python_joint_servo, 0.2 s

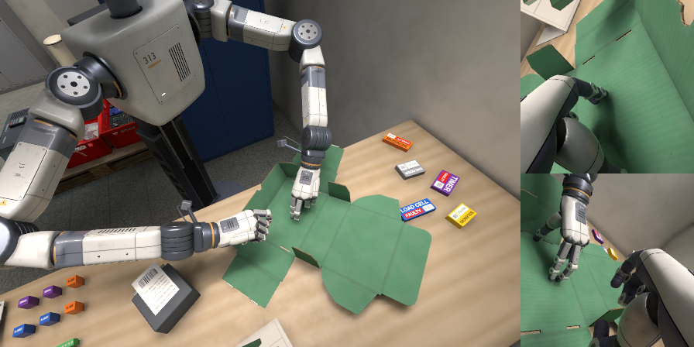R joints 46 68 -72 110 108 -12 -52, 520 -195 116, 36 32 -88, 48 74 46, 27, tips 16 18 107, 16 76 107, 6 44 74, -10 40 66, -21 39 60. L joints 76 22 -110 79 -75 28 142, 546 -11 14, 4 -3 -100, -18 98 -3, 96, tips 15 13 123, 24 -105 125, 6 -107 125, -10 -40 66, -21 -39 60. Torso joints 752. Base. Camera 716 -387 726, -39 46 -79, 84 53 -11
right.servo_j([0.805, 1.193, -1.262, 1.913, 1.893, -0.201, -0.900])
right.gripper.move(0.027)
right.move_thumb(0.016, 0.018, 0.107)
right.move_index(0.016, 0.076, 0.107)
right.move_middle(0.006, 0.044, 0.074)
right.move_ring(-0.010, 0.040, 0.066)
right.move_little(-0.021, 0.039, 0.060)
left.servo_j([1.334, 0.392, -1.915, 1.371, -1.304, 0.488, 2.486])
left.gripper.move(0.096)
left.move_thumb(0.015, 0.013, 0.123)
left.move_index(0.024, -0.105, 0.125)
left.move_middle(0.006, -0.107, 0.125)
left.move_ring(-0.010, -0.040, 0.066)
left.move_little(-0.021, -0.039, 0.060)
torso.move(0.752)
base.move(0.000, 0.000, 0.000)

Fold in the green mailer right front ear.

right.servo_j([0.797, 1.306, -1.367, 2.042, 1.837, -0.042, -0.772])
right.move_thumb(0.017, 0.018, 0.107)
right.move_middle(0.006, 0.043, 0.075)
left.servo_j([1.311, 0.368, -1.919, 1.329, -1.296, 0.501, 2.473])
left.gripper.move(0.088)
left.move_thumb(0.018, 0.004, 0.125)
left.move_middle(0.005, -0.110, 0.126)
left.move_ring(-0.010, -0.041, 0.066)
left.move_little(-0.021, -0.039, 0.059)
